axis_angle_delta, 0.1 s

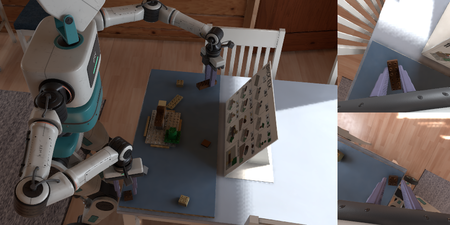R 273 -332 54, 0 1 -100, -98 -21 -1, 46. L 603 273 59, 1 0 -100, 48 -88 0, 30. Base. Camera 438 -1028 1224, -1 68 -73, 100 3 1

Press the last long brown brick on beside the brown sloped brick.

right position: 0.0 0.0 0.0
left position: -2.7 -3.3 2.0; rotation: -0.04 0.07 1.00 6.6; gripper: 0.0
base: 0.0 0.0 0.0
